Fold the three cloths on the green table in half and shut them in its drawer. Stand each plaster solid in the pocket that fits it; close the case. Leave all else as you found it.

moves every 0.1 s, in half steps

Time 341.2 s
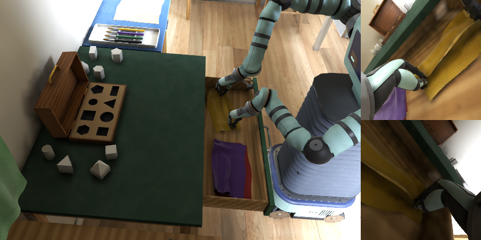C550 R558748510493600504400493503000t512532605i518541605m504541606e609648548 L567749463500600500600500507000t515460603i518451607m504467600e620696395

hold
R503498501
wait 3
Rt507540475i497476485m501486491 Lt504468478i497531483m500501499
Rt504522489i499492495m500498496 L504498500t501486492i498516493m499491503
R504496500t501497498i500511500m500514500 L506498500t498511500i499497498m499482504
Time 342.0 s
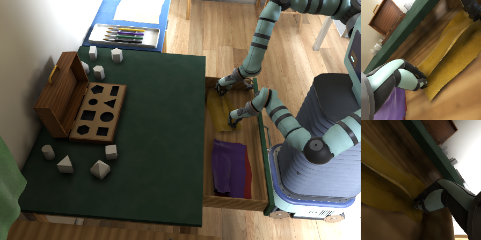C550 R558749510493600504400493503000t512532605i518542605m503543605e609649549 L567749463500600500600500507000t515460603i517450607m504465600e620696395

Rt501487499i500519501m500519500 L506498500t498521502i500490499m499479505
R504496500t501484500i500519500m500518500 L506496500t498524502i501489498m500478505
Rt500487501i500513500m500510500 L506496500t498520501i501489499m500479503
R504498500t500495501i500504500m500502500 Lt499507500i500496500m500483501
R504498500 L504498500t500501500
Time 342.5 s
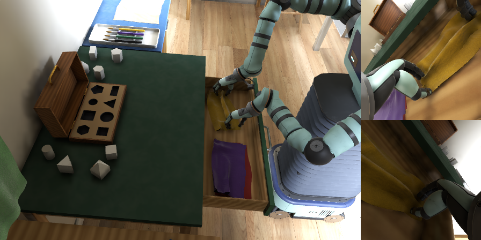C550 R559748510493600504400493503030t513518605i518561605m503561605e609648549 L568749463500600500600500507034t513483604i518439605m503435605e620696395

Ri500498500 Lt500495500i500499501m500495500
Lt501487498i500504499m500507499
Lt502476494i500512497m500513498
Lt504468486i499520493m500517496
Lt503475489i499516495
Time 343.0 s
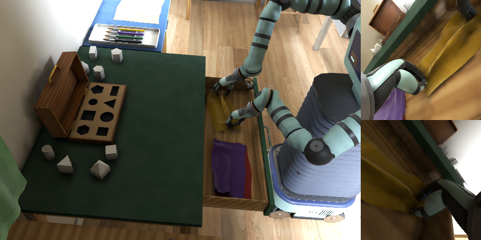C550 R559748510493600504400493503028t513519605i518559605m503560605e609648549 L568749463500600500600500507000t514459598i517450602m503446603e621697395

Lt498519505i500491503m500497502
Lt498526507i501489503
Lt498531507i501487503
Lt500513502i501495501
Lt500501500i501500500
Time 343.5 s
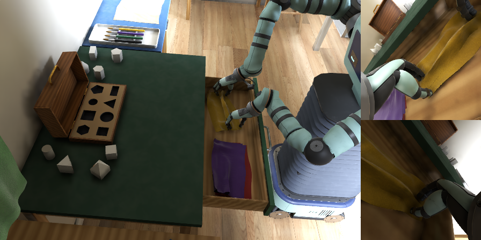C550 R559748510493600504400493503028t513519605i518559605m503560605e609648549 L568749463500600500600500507034t512486605i518438606m503441605e621697395

R503490501 L502488499i500502500
R504478500 L504478499t500496500
R504470500e500476496 L504470500t500498500e491484499
R504468500 L504466500
R504466500 L504464499499500498500
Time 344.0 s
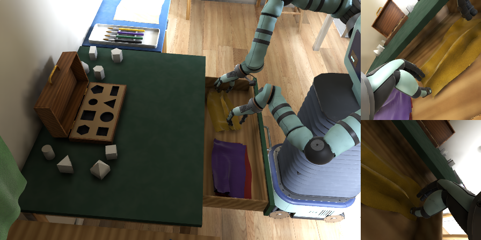C550 R559742511493600504400493503028t513519605i518559605m503560605e609643549 L569742463500600500600500507029t513481605i518440606m503440605e619694394

R504462500499500498500 L502462499499502498500
R508454499499502492500 L499452498499504496500
R513442499498502488500 L501442497499508492500
R523432500496502484500 L500432494500510489500
R532424499495502482500 L501424491499510487500
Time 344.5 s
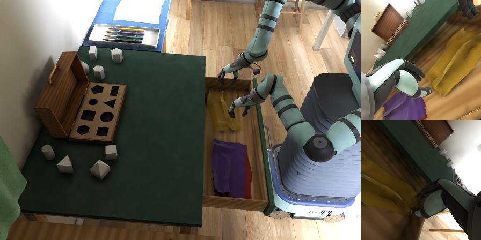C550 R563727510503600501400503505028t513519605i518559605m503560605e612630551 L569727461507600500600493501029t513481605i518440606m503440605e616687392

R535428497498502484500e522446517 L501428491500510489500e489474498
R536440499499502485500e520464524 L501440491501510491500e488460490
R532456499498502488500e515478522 L502456493500506494500
R523470500497502493500e511482513 L500470496500504496500
R513484499498500494500 L499482498
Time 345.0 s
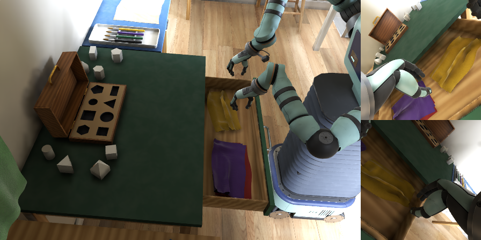C550 R571715510513599499401513506028t513519605i518559605m503560605e618619557 L569715459513599500599487494029t513481605i518440606m503440605e614677389

R506492500 L502492499499500498500
hold
hold
R501500502t500502500m500499500 L501498502t500499500i500502500m500501500
R494506500501500502500 L499504503501500502500t500498500
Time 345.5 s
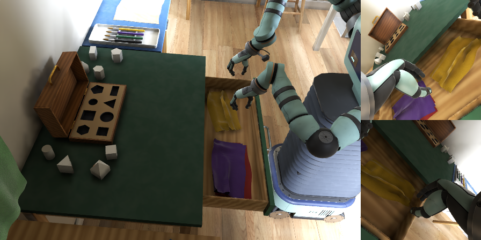C550 R571715510514599499401514506027t513519605i518559605m503559605e618619557 L568715459514599499599486494028t513481605i518441606m503441605e613677389

R485514499501500504500t501513497i500493499m500496499 L496514506500498504500t501487497i500509498m500504499
R474526499503500507500t500503500i500498500m500498500 L493528509498494507500t500497500i500503500m500502500
R466538500504498509500t500508498i500496499m500497499 L492540512501492508500t501491498i500507498m500503499
R461548500502498512500t502519493i499488496m500493498 L490548512502490510500t502482494i499512496m500507498
R463556499503498514500t500501500i500499500m500499500 L490556512500490511500t500503500i500498500m500501500
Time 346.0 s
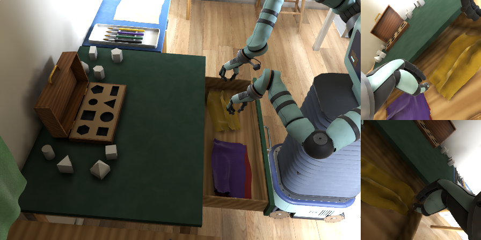C550 R562726509506600502400506505004t514535601i517550603m503554604e613627553 L565726462507600500600493501004t514466602i517452603m503447604e614683392

R474558499503496514500t501509497i500493498m500496499 L493558509500490511500t499507502i500495502
R485556499502496512500t499487504i501506503m500502502 L498554507500490511500
R493546498501498508500i500504502 L500542504499494509500
R500536500500500506500m500502501 L503534501500496504500
R503530501 L503530501
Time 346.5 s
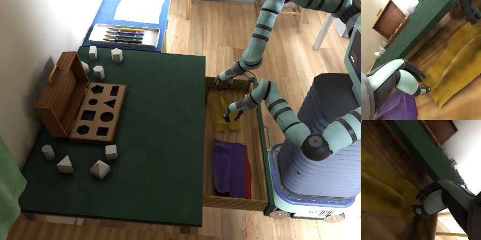C550 R558740509499600503400498503017t513525605i518554606m503555605e610640550 L564740463500600500600500508019t513477605i518445606m503444605e617692396

R502530499 L502530499
R503530501 L502528499
R503528501 L502526499
R502524499 L503522501
R502518499 L503516501
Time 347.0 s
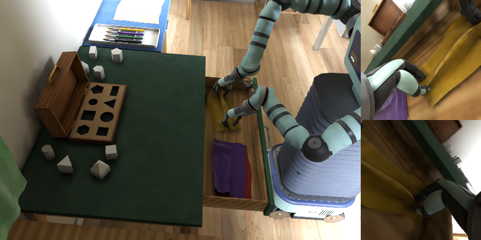C550 R558748509498600503400498503018t513524605i517555606m503555605e609648548 L564748463500600500600500508020t513477605i518445606m503444605e619695397

R503508501 L502508499
hold
R503498501
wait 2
Rt500506500i500494500m500496500 Lt500494500i500506500m500504501
Rm500495500
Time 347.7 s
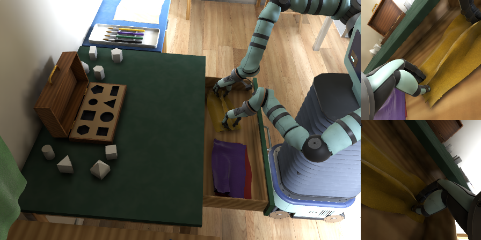C550 R558749509498600503400498503015t513526605i517552606m503553605e609649548 L564749463500600500600500508016t513475605i518447606m503446606e619696397

Rt500506500i500493500m500495500 Lt500493500i500507500m500505500
Rt500506500i500493500m500495500 Lt500494500i500507500m500506500
Rt500505500i500493500m500495500 Lt500495500i500507500m500506500
Rt500505500i500493499m500495500 Lt500495500i500507499m500506500
Rt500506500i500492498m500495500 Lt500494500i500508498m500506500
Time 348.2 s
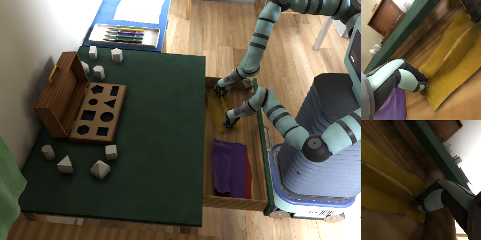C550 R558749509498600503400498503001t513531605i518544606m503546606e609649548 L564749463500600500600500508000t513467605i518456606m503454606e619696397

Rt500507500m500494500 Lt500494500m500506500
Rt500505499m500494499 Lt500493499m500506499
Rt500504498i500497499m500493499 Lt501491498m500503499
Rt502521493i498487495m501493496 Lt503474489i497516492m501509495
Rt504538483i496477488m501488493 Lt506460477i496526485m501513492
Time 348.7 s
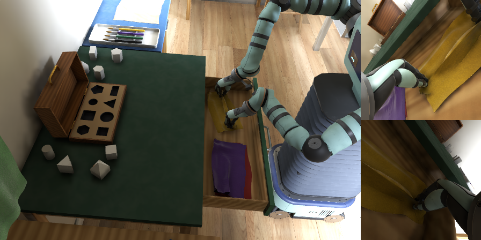C550 R558749509498600503400498503000t512531606i517543606m504542606e609649548 L564749463500600500600500508000t512462605i519459605m504460605e619696397

Rt508551470i495469480m502485490 Lt508455469i495530480m501516490
Rt508551468i496468479m501483489
Lt508460471
hold
hold
Lm501514491
hold
Ri494471480
hold
Rt509547468
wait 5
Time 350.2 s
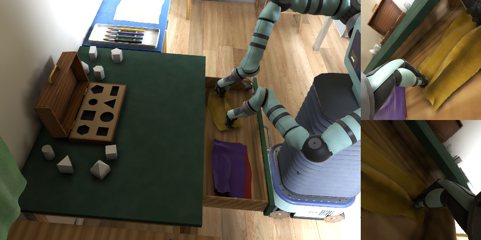C550 R558749509498600503400498503000t511535606i519541605m503542606e609649548 L564749463500600500600500508000t511458604i518462604m504461605e619696397

R502488499 L500488500
R502478499499500498500 L500478500500502500500
R503468501 L498468501e488480496
R503462501499498498500 L497462499499502498500
R504460499499498496500 L497460499
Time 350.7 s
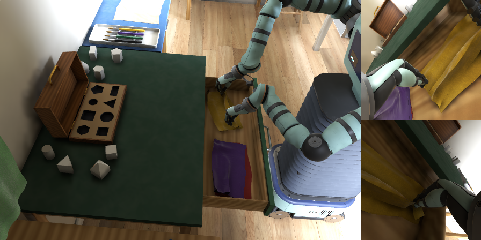C550 R558743509500600503400500502000t511535606i519540605m503542606e609644550 L563743463501600500600499506000t511458604i518462604m504461605e617693396

R504458499499498496500 L497460499501502497500t501506501i500496502m500497501
R502460499499498496500 L497462499501502497500t500506500i501496501
R502462499499500496500 L497462499499502498500i501497501m499497501
R502468499 L497468499499502498500t500498498i500503499m499500500
R502476499499500498500 L500478500i500504499
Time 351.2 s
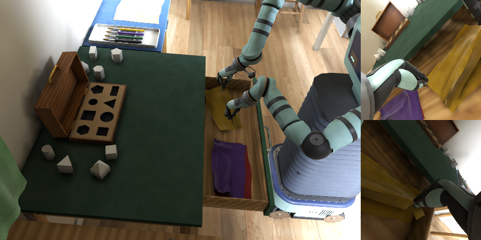C550 R558734509503600502400503502000t511535606i519540605m503542606e611636551 L562734463503600500600497504000t511461603i519458606m503459605e615688395

L502488499t500498499i500503499
R503494501 L502494499t500499499i500502499
Lt500501500i499500500m500499500
Li500499500
hold
Lt500499499
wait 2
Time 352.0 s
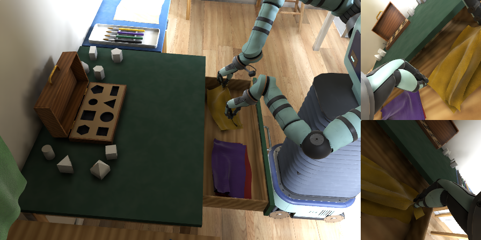C550 R558732509503600501400503501000t511535605i519540605m503542606e611635551 L562732463503600500600497504000t511462602i519460605m502459605e615688395

Li501499500
L503496503t499499500
L512498508500496500500t499506500i502493502m499494501
L520502512500492500500t499516501i502484503m499485502
L524506517500488500500t499520500i502480503m499481502
L526510518500486500500i500485500m500486500
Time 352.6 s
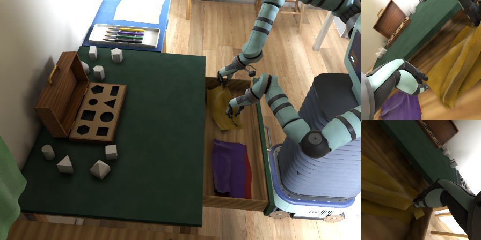C550 R558732509503600501400503501000t511535605i519540605m503542606e611635551 L565733465503600500599497510012t510474603i521451607m501447607e615689397

L524514517500484500500t501509500i500486500m501493499
L520516514500484500500i499491499
L517518511500486500500t502501501i498496499
L512520508500488500500m501500500
L506520504500490500500t501499501i498502499
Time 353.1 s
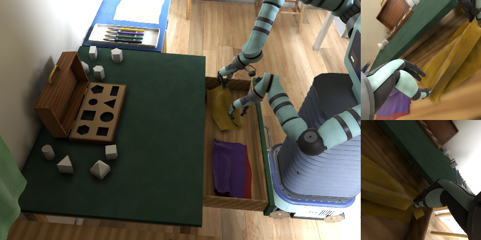C550 R558732509503600501400503501000t511535605i519540605m503542606e611635551 L570739469503600501597497524031t511482604i519439607m502440606e616695403

L504520500500494500500i499501499
L502520499
L502520499t501499500
L502520499e499500503
L502520499
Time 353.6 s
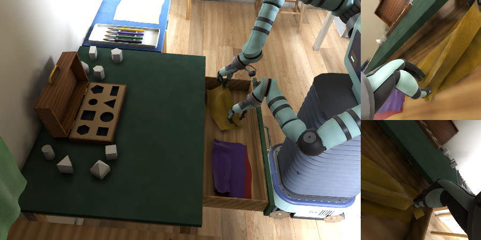C550 R558732509503600501400503501000t511535605i519540605m503542606e611635551 L570746469503600501596496526029t512481604i518440606m503440606e617697404

L502518499
L503512501
L503504501
hold
hold
Li500502500m500502500
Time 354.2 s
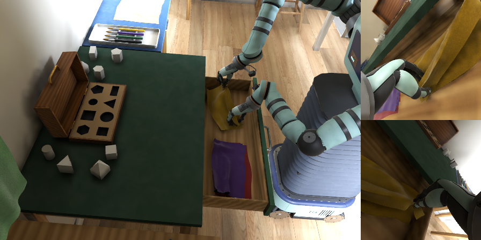C550 R558732509503600501400503501000t511535605i519540605m503542606e611635551 L570749469503600501596497526029t512481604i518440606m503440606e618698404

Lt500496501i500506500m500506500
hold
Lt500496500i500506499m500506499
Lt500495500i500506500m500506500
Lt500495500i500506500m500506500
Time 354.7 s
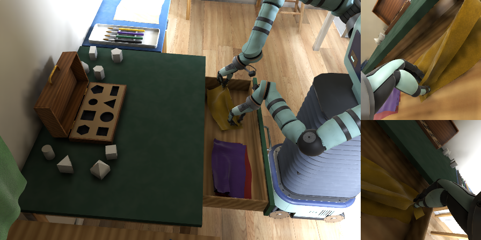C550 R558732509503600501400503501000t511535605i519540605m503542606e611635551 L570749469503600501596497526015t513476605i518448605m503448606e618698404

Lt500495500m500505500
Lt500495500i500506500m500506500
Lt500494500i500506500m500506500
Lt500494500i500506500m500506500
Lt500494500i499507499m500506500
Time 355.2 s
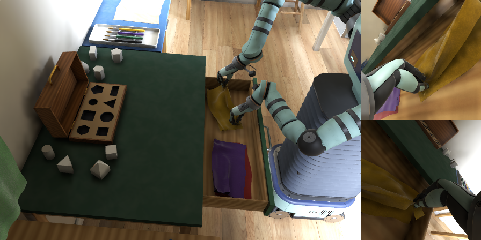C550 R558732509503600501400503501000t511535605i519540605m503542606e611635551 L570749469503600501596497526001t513470605i518455606m503456606e618698404

Lt500494499i499507498m500506499
Lt500492499
Lt501483494i499510496m501506496
Lt504467484i497521489m502512493
Lt507455470i496530481m502518489
Lt507454469i495531480
Lm502519488
hold
hold
Lt507455469
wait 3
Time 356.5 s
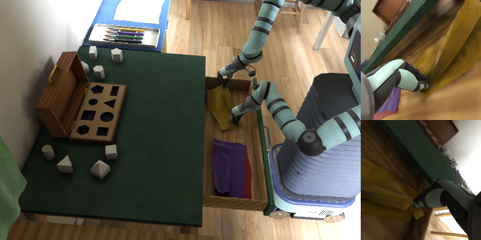C550 R558732509503600501400503501000t511535605i519540605m503542606e611635551 L570749469503600501596497526000t513469605i518457606m504457607e618698404

hold
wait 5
L499488498500502500500
L497476497500504500500
L494466496500504500500
L493460494500506500500
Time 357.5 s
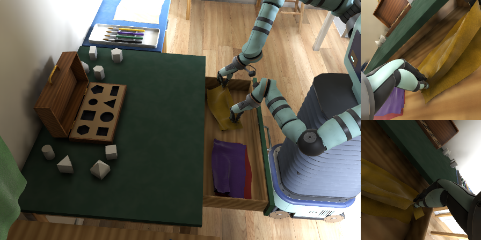C550 R558732509503600501400503501000t511535605i519540605m503542606e611635551 L569744468503600501597496524000t513469605i518457606m504457607e617696403

L492458490500508500500
L492460490500510500500
L489462487500510500500
L489464487500512500500
L491470486500510500500
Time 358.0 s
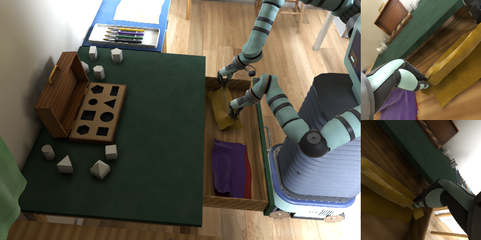C550 R558732509503600501400503501000t511535605i519540605m503542606e611635551 L565734465504600501599496514000t513469605i518457606m504457607e615690398

L494478490500508500500
L496486495
hold
hold
hold
hold
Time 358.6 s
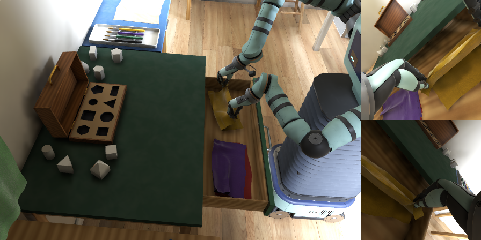C550 R558732509503600501400503501000t511535605i519540605m503542606e611635551 L564732464504600501599496511000t513469605i518457606m504457607e615689396

R504486499500498500500 L501486497500502500500
R505472496499498498500 L500472496
R506458493499496496500 L502458493499502498500e491474493
R508448493500494496500 L501446491500504496500
R512440493500494496500 L499440492500504496500
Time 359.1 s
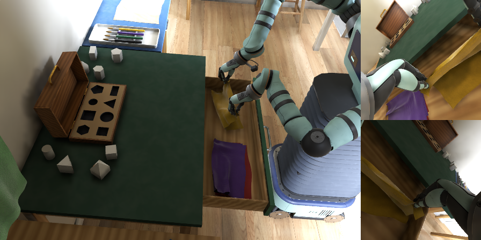C550 R559724507506600501400506498000t511535605i519540605m503542606e613629552 L564724462505600501599495509000t513468605i518457606m504457607e613683394

R514436492499496496500 L499438492500504496500
R518436495498498494500 L502434495500506494500
R521436498500498494500 L505434496500506494500
R525434499500502494500 L512434498500506494500
R532432499500506494500 L519432499500508494500
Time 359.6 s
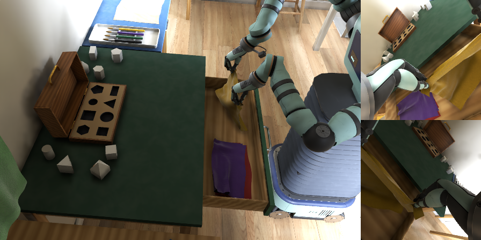C550 R564707506510599500401510496000t511535605i519540605m503543606e619616555 L565707461511599500599489504000t513468605i518457606m504457607e611673392

R540434498500508494500 L525432499500508494500
R544438498502508493500e529456502 L531436497500508494500
R544442498502508493500e529460502 L536442499500508494500
R544448498500506494500e528466506 L536448499500506494500
R544456498500506494500 L535456497500504494500
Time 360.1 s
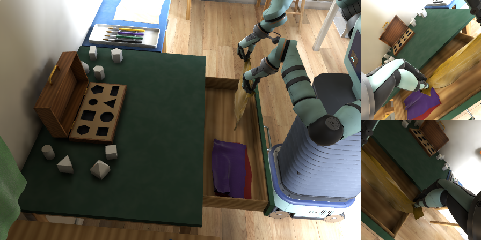C550 R575691505516599499401516503000t511535605i519541605m503543606e628603557 L573691460516599499599484496000t513469605i518457606m504457607e609661389

R542464499500504494500 L535462497500504494500
R534474500500502496500 L529472497
R523482500501502497500 L520482501499502498500
hold
L504496500
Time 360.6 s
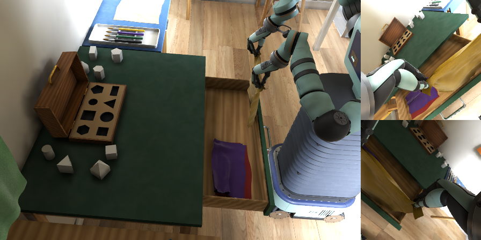C550 R583685505519598499402519506000t511535605i519541605m503543606e632599559 L580685460518598499598482494000t513469605i518457606m504457607e610655388

hold
Ri494471480
hold
hold
hold
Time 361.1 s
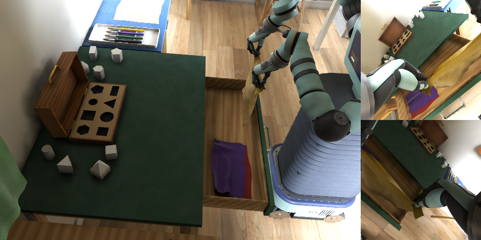C550 R583685505519598499402519506000t511535605i519541605m503543606e632599559 L580685460519598499598481494000t513469605i518457606m504457607e610655388

hold
hold
hold
hold
hold
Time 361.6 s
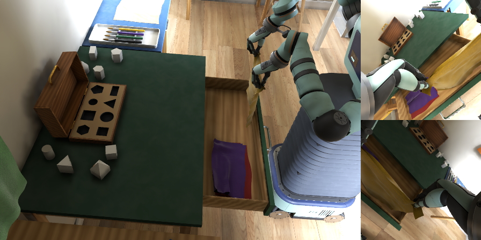C550 R583685505519598499402519506000t511535605i519541605m503543606e632599559 L580685460519598499598481494000t513468605i518457606m504457607e610655388

hold
hold
hold
hold
hold
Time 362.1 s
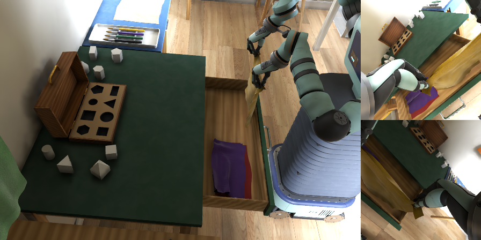C550 R583685505519598499402519506000t511535605i519541605m503543606e632599559 L580685460519598499598481494000t513468605i518457606m504457607e610655388

hold
hold
hold
hold
hold
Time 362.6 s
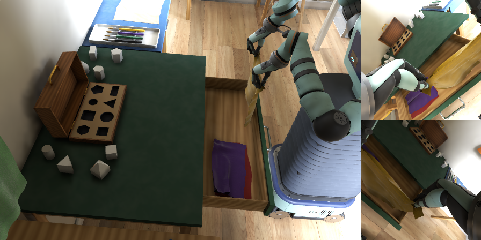C550 R583685505519598499402519506000t511535605i519541605m503543606e632599559 L580685460519598499598481494000t513468605i518457606m504457607e610655388

hold
hold
hold
hold
hold
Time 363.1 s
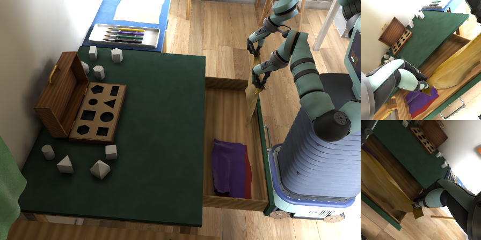C550 R583685505519598499402519506000t511535605i519541605m503543606e632599559 L580685460519598499598481494000t513468605i518457606m504457607e610655388

hold
R500508500 L498508501
R496518501 L494518500
R488524502 L487524501
R481526501 L481526501
